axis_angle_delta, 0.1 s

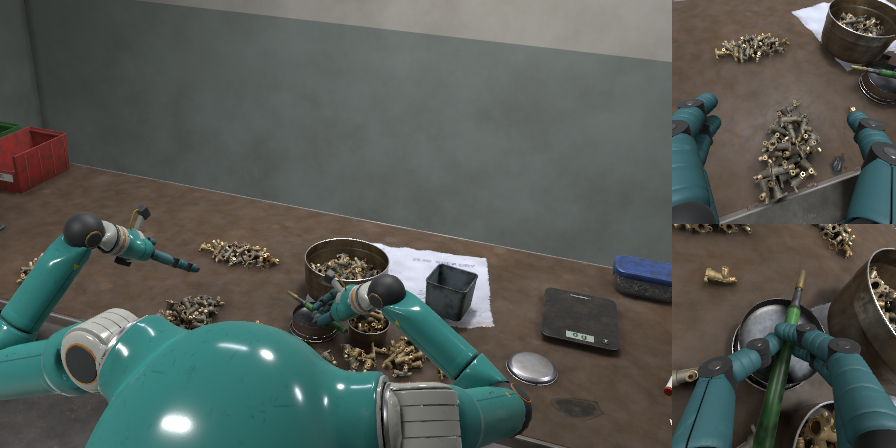R 561 64 61, 39 69 -61, 92 -23 32, 0, tips 0 -9 145, 12 0 143, -12 14 147. L 480 381 168, 78 -26 -57, -31 -95 0, 123, tips 0 70 145, 12 -69 147, -12 -70 147. Camera -608 -318 896, 85 26 -45, 32 -95 5

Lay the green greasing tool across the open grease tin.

right position: 0.0 0.1 -0.1; rotation: 0.40 -0.91 0.16 0.1; thumb: 0.0 1.0 -0.5; index: 0.0 -0.2 -0.1; middle: 0.0 -1.5 -0.6
left position: 0.0 0.0 0.0; gripper: 12.3; thumb: 0.0 0.0 0.1; index: 0.0 0.0 0.0; middle: 0.0 0.1 0.1
